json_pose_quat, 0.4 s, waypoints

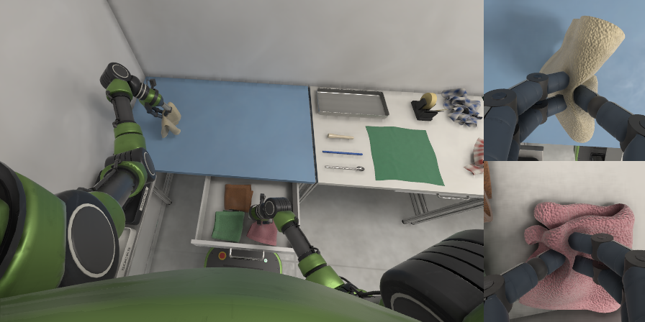R 302 -61 708, 0 -14 -99, 1 -99 14, 3, tips 0 -8 141, 12 12 145, -12 13 145. L 655 411 969, 17 0 -98, 1 -100 0, 1, tips 0 15 144, 12 -4 146, -12 -3 145. Base. Head 6 63. Camera 97 8 1692, 45 4 -89, 10 -99 0
{"right": {"position": [0.302, -0.061, 0.708], "rotation": [0.071, 0.997, 0.003, 0.000], "gripper": 0.003, "thumb": [0.000, -0.008, 0.141], "index": [0.012, 0.012, 0.145], "middle": [-0.012, 0.013, 0.145]}, "left": {"position": [0.655, 0.411, 0.969], "rotation": [0.000, -0.996, -0.005, -0.087], "gripper": 0.001, "thumb": [0.000, 0.015, 0.144], "index": [0.012, -0.004, 0.146], "middle": [-0.012, -0.003, 0.145]}, "base": [0.000, 0.000, 0.000], "head": [0.101, 1.100]}

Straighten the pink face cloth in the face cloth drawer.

{"right": {"position": [0.302, -0.070, 0.732], "gripper": 0.000, "thumb": [0.000, 0.012, 0.129], "index": [0.012, -0.008, 0.136], "middle": [-0.012, -0.007, 0.136]}, "left": {"gripper": 0.000, "thumb": [0.000, -0.014, 0.128], "index": [0.012, 0.019, 0.133], "middle": [-0.012, 0.019, 0.133]}, "head": [0.103, 1.100]}
